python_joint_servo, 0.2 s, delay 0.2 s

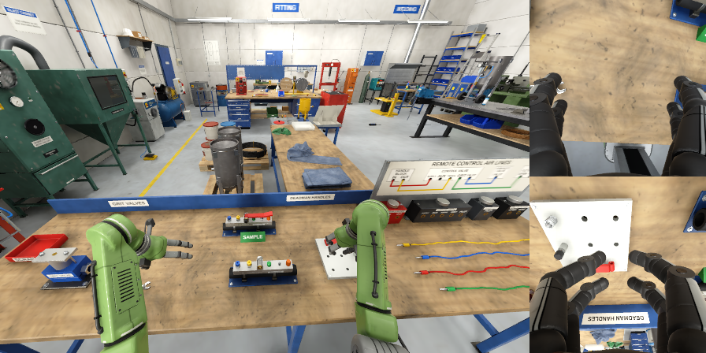R joints 17 -17 79 63 58 -138 -52, 528 -307 143, 30 1 -95, -1 100 1, 26, tips 19 -21 147, 18 21 147, -18 20 146, -18 -20 146. L joints 22 -17 72 75 138 143 -153, 516 313 158, 38 -9 -92, 11 -98 15, 126, tips 18 74 147, 18 -74 147, -18 -74 147, -18 74 147. Torso joints 721. Base. Camera 122 -5 729, 84 -5 -54, -6 -100 0
right.servo_j([0.295, -0.304, 1.384, 1.095, 1.017, -2.402, -0.913])
right.gripper.move(0.026)
right.move_thumb(0.019, -0.021, 0.147)
right.move_index(0.018, 0.021, 0.147)
right.move_middle(-0.018, 0.020, 0.146)
right.move_ring(-0.018, -0.020, 0.146)
left.servo_j([0.388, -0.297, 1.262, 1.309, 2.405, 2.502, -2.676])
left.gripper.move(0.126)
left.move_thumb(0.018, 0.074, 0.147)
left.move_index(0.018, -0.074, 0.147)
left.move_middle(-0.018, -0.074, 0.147)
left.move_ring(-0.018, 0.074, 0.147)
torso.move(0.721)
base.move(0.000, 0.000, 0.000)

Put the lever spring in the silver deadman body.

right.servo_j([0.509, -0.247, 1.161, 1.188, 0.837, -2.104, -1.102])
